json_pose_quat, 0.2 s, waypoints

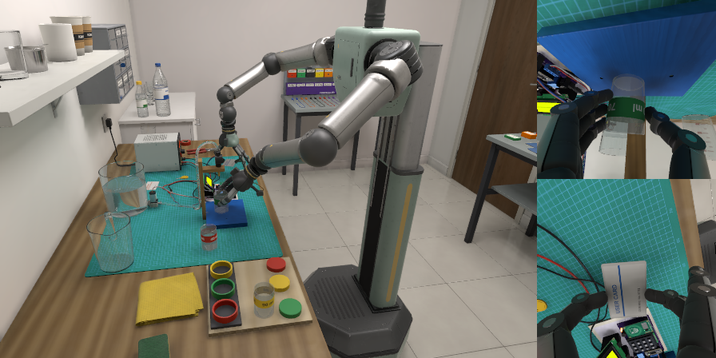R 527 -346 68, 0 0 -100, -95 32 0, 46, tips 0 -33 130, 23 88 141, 0 30 132, -23 78 145. L 578 14 72, 67 -18 -72, 24 97 -3, 48, tips 0 33 145, 23 -27 146, 0 -33 147, -23 -30 146. Base. Camera 613 1211 710, -16 -89 -42, -99 17 1
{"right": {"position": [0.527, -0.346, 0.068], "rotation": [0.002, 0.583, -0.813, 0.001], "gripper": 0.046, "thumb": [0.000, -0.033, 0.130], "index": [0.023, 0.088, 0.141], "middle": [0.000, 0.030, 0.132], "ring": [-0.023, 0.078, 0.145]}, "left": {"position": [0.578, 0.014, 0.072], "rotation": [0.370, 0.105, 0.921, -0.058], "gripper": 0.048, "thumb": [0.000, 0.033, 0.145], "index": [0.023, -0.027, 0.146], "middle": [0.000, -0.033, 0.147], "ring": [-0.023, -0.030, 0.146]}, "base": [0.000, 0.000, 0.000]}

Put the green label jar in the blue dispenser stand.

{"right": {"position": [0.528, -0.346, 0.067], "rotation": [0.001, 0.586, -0.810, 0.000], "gripper": 0.031, "thumb": [0.000, -0.026, 0.127], "middle": [0.000, 0.020, 0.128]}, "left": {"position": [0.578, 0.015, 0.070], "rotation": [0.369, 0.105, 0.922, -0.058], "gripper": 0.054, "thumb": [0.000, 0.037, 0.145], "index": [0.023, -0.032, 0.146], "middle": [0.000, -0.037, 0.147], "ring": [-0.023, -0.034, 0.146]}}
